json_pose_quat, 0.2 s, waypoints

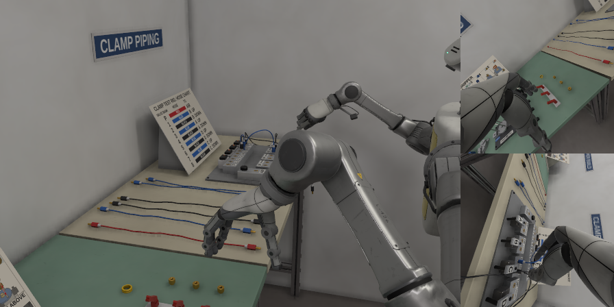R 608 -466 1015, 64 -32 -70, 45 89 1, 12, tips 15 30 134, 16 70 135, 7 47 80, -11 44 71. L 402 528 1052, 0 0 -100, -100 0 0, 104, tips 9 10 133, 25 -112 135, 7 -113 135, -11 -113 131. Base. Camera 120 1146 1469, 43 -85 -32, -89 -45 -1
{"right": {"position": [0.608, -0.466, 1.015], "rotation": [0.379, 0.216, 0.896, -0.088], "gripper": 0.012, "thumb": [0.015, 0.030, 0.134], "index": [0.016, 0.070, 0.135], "middle": [0.007, 0.047, 0.080], "ring": [-0.011, 0.044, 0.071]}, "left": {"position": [0.402, 0.528, 1.052], "rotation": [0.001, 0.707, -0.707, 0.000], "gripper": 0.104, "thumb": [0.009, 0.010, 0.133], "index": [0.025, -0.112, 0.135], "middle": [0.007, -0.113, 0.135], "ring": [-0.011, -0.113, 0.131]}, "base": [0.000, 0.000, 0.000]}

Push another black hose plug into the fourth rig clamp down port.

{"right": {"position": [0.556, -0.482, 1.004], "rotation": [0.376, 0.181, 0.906, -0.072], "gripper": 0.013, "thumb": [0.015, 0.030, 0.135], "index": [0.016, 0.071, 0.136]}, "left": {"position": [0.403, 0.528, 1.052]}, "base": [-0.001, 0.000, -0.001]}
